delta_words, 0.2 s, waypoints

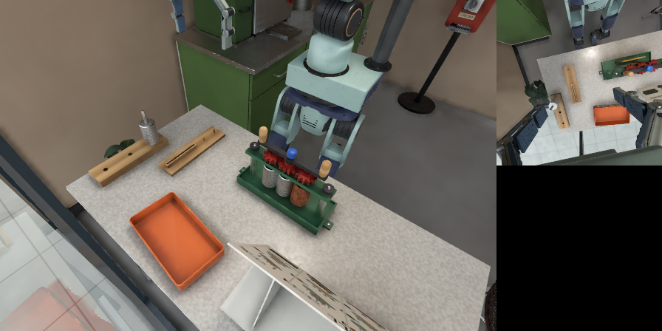R -104 281 667, 0 100 0, 80 0 -60, 138. Base. Camera 671, 2 75 67, 100 -2 0

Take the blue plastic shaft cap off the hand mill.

R right 1 down 1 near 3 cw 1
